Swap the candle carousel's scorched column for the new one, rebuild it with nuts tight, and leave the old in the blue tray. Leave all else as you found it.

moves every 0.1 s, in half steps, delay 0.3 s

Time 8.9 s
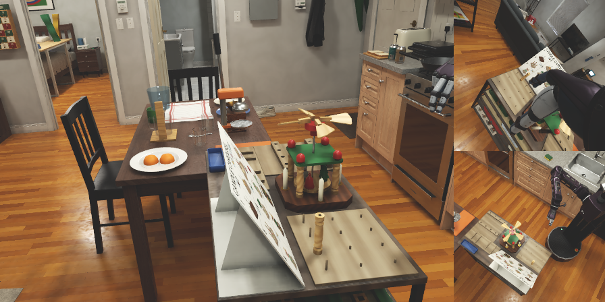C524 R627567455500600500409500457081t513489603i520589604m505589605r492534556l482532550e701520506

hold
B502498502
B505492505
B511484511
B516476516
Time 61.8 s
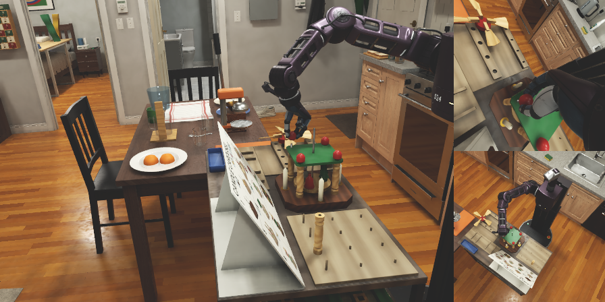C524 R545606518478597487584525547019t512523604i520554605m505555605r491536547l482535543e583527545

R473478472498606520500e500508515
R480482463500610517500e499510507
R489488446500610511500t501509498i499496499m500494498e496512495
R496492432500610506500t501511497i499495499m500493497e493514483
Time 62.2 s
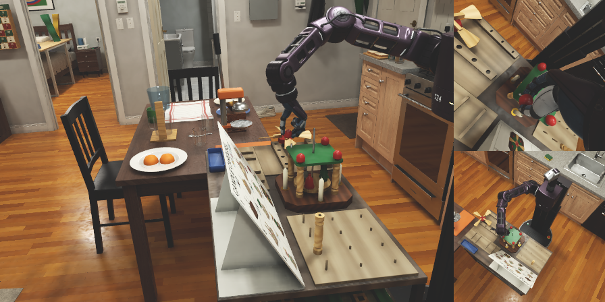C524 R542603517467594497594533513019t512523604i520554605m505555605r491536547l482535543e583527547

R501496422500612504500e494510474
R507500415499610503500e492512469
R515502405496602502500e493510466
R527506396496590500500e495514465
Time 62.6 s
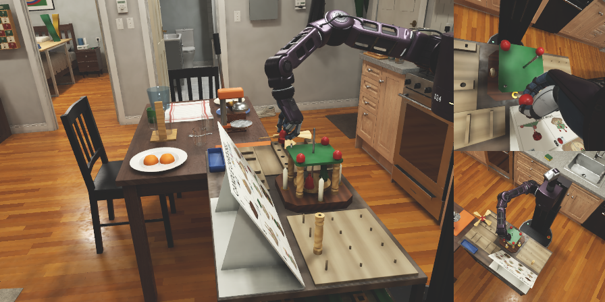C524 R538600507469591528568542440019t513523604i520554605m505555605r491536547l482535543e582529546

R539510394494568500500e494516464
R546514395494546500500
R549516398492532501500
R550520400492528501500e500508448
